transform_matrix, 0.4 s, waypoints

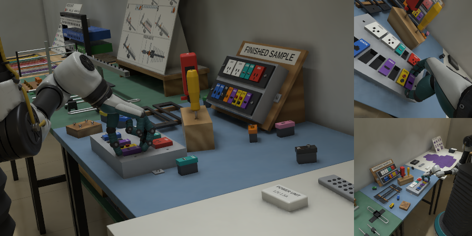R 335 -356 56, -6 -3 -100, 49 -87 -1, 44, tips 15 16 124, 23 75 126, 6 75 126, -10 42 56, -22 42 51. Base. Camera -955 -647 455, 96 13 -25, 11 -99 -10
matrix: 0.872 0.487 -0.057 0.335 0.486 -0.874 -0.026 -0.356 -0.062 -0.005 -0.998 0.056; gripper: 0.044; thumb: 0.015 0.016 0.124; index: 0.023 0.075 0.126; middle: 0.006 0.075 0.126; ring: -0.010 0.042 0.056; little: -0.022 0.042 0.051
base: 0.000 0.000 0.000

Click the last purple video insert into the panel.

matrix: 0.871 0.487 -0.060 0.330 0.489 -0.872 0.021 -0.344 -0.042 -0.047 -0.998 0.078; gripper: 0.057; thumb: 0.015 0.011 0.124; index: 0.023 0.083 0.125; middle: 0.006 0.082 0.125; ring: -0.010 0.041 0.062; little: -0.022 0.041 0.056
